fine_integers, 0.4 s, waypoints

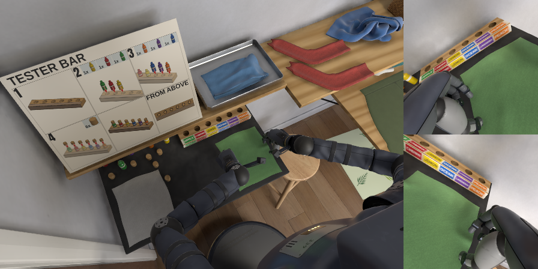R 452 -246 30, 1 14 -99, 100 -7 0, 23, tips 15 20 124, 15 73 125, 6 44 74, -10 41 65, -21 39 59. L 464 -61 31, -1 -14 -99, -100 7 0, 24, tips 15 -20 124, 15 -75 126, 7 -44 74, -10 -40 65, -22 -40 58. Base. Camera 200 219 1085, 38 -20 -90, -47 -88 0
45232,-24563,3014,-22208,-20767,-1549,2338,1474,2010,12373,1541,7327,12548,619,4370,7431,-962,4077,6464,-2140,3889,5893,46437,-6084,3098,20701,-22204,1462,2431,1462,-1989,12438,1540,-7471,12589,656,-4370,7439,-969,-3982,6474,-2166,-3990,5764,0,0,0

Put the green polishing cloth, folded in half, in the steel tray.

45231,-24522,2630,-22199,-20779,-1566,2312,1470,2093,12475,1501,7357,12551,616,4376,7450,-962,3977,6564,-2145,3898,5925,46299,-6075,2541,20704,-22203,1460,2307,1465,-2080,12439,1519,-7344,12572,655,-4383,7375,-970,-3970,6566,-2084,-3890,5937,6,0,-2
